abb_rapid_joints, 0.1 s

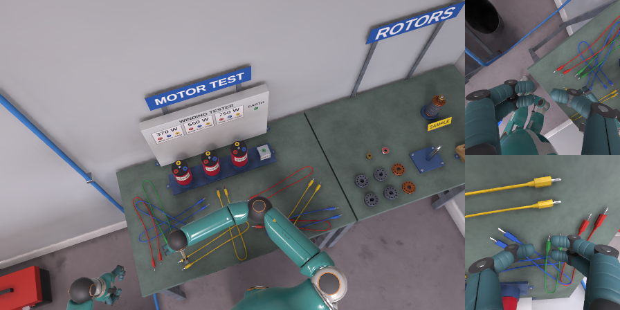R joints 115 14 -77 79 77 -82 -1, 473 170 63, 20 9 -98, -4 100 8, 22, tips 0 -20 129, 12 19 130, -12 19 130. L joints 128 118 -94 117 -67 83 -20, 401 403 195, 11 -19 -98, 70 -69 21, 22, tips 0 20 130, 12 -19 130, -12 -19 130. Torso joints 394. Base. Camera 69 39 1548, 41 -14 -90, -43 -90 -5
T_ROB_R: MoveAbsJ [115.2,13.9,-76.9,79.5,76.9,-82.4,-1.0], vmax, fine, tool0;
T_ROB_R: g_MoveTo 21.6;
T_ROB_R: Set_thumb [0.0,-19.7,129.1];
T_ROB_R: Set_index [11.5,18.9,130.3];
T_ROB_R: Set_middle [-11.5,18.9,130.3];
T_ROB_L: MoveAbsJ [128.2,117.8,-94.5,116.8,-66.5,82.7,-20.0], vmax, fine, tool0;
T_ROB_L: g_MoveTo 22.3;
T_ROB_L: Set_thumb [0.0,20.3,129.8];
T_ROB_L: Set_index [11.5,-19.1,130.3];
T_ROB_L: Set_middle [-11.5,-19.1,130.3];
Set_torso [393.8];
Set_base [0.0,0.0,0.0];

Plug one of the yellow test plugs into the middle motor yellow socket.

T_ROB_R: MoveAbsJ [115.2,13.9,-76.9,79.4,76.9,-82.4,-1.1], vmax, fine, tool0;
T_ROB_R: g_MoveTo 21.8;
T_ROB_R: Set_thumb [0.0,-19.9,129.2];
T_ROB_R: Set_index [11.5,19.2,130.3];
T_ROB_R: Set_middle [-11.5,19.2,130.2];
T_ROB_L: MoveAbsJ [128.1,117.8,-94.5,116.7,-66.5,82.7,-20.0], vmax, fine, tool0;
T_ROB_L: g_MoveTo 22.8;
T_ROB_L: Set_thumb [0.0,20.6,129.0];
T_ROB_L: Set_index [11.5,-19.4,130.4];
T_ROB_L: Set_middle [-11.5,-19.4,130.4];
Set_base [28.9,-33.5,-1.6];
